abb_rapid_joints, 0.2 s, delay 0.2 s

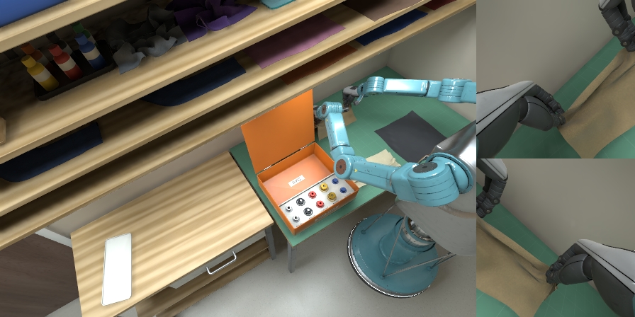R joints 60 9 -65 61 21 -64 55, 626 -66 109, 2 0 -100, 100 -3 2, 0, tips 14 42 126, 22 47 125, 2 49 127. L joints 47 7 -35 65 10 -65 28, 630 126 100, 1 0 -100, -100 3 -1, 0, tips 16 -42 125, 23 -54 126, 5 -51 124. Torso joints 366. Base. Camera -42 746 1178, 54 -14 -83, -47 -87 -16
T_ROB_R: MoveAbsJ [60.5,8.6,-64.6,61.4,21.1,-64.1,54.6], vmax, fine, tool0;
T_ROB_R: g_MoveTo 0.0;
T_ROB_R: Set_thumb [14.3,42.2,125.6];
T_ROB_R: Set_index [22.1,47.5,124.7];
T_ROB_R: Set_middle [1.5,49.4,126.5];
T_ROB_L: MoveAbsJ [47.2,7.0,-34.5,64.7,10.2,-64.7,28.3], vmax, fine, tool0;
T_ROB_L: g_MoveTo 0.0;
T_ROB_L: Set_thumb [16.2,-41.5,124.6];
T_ROB_L: Set_index [22.9,-54.3,125.6];
T_ROB_L: Set_middle [4.8,-51.5,123.9];
Set_torso [366.3];
Set_base [0.0,0.0,0.0];

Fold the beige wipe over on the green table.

T_ROB_R: MoveAbsJ [60.9,10.8,-63.9,67.3,20.0,-67.2,55.6], vmax, fine, tool0;
T_ROB_R: Set_thumb [18.1,70.5,113.9];
T_ROB_R: Set_index [19.0,32.0,117.1];
T_ROB_R: Set_middle [4.7,38.9,120.8];
T_ROB_L: MoveAbsJ [46.9,7.9,-34.1,70.8,9.2,-67.8,29.2], vmax, fine, tool0;
T_ROB_L: g_MoveTo 0.5;
T_ROB_L: Set_thumb [17.8,-65.9,113.2];
T_ROB_L: Set_index [20.0,-37.9,118.5];
T_ROB_L: Set_middle [5.0,-46.8,121.6];
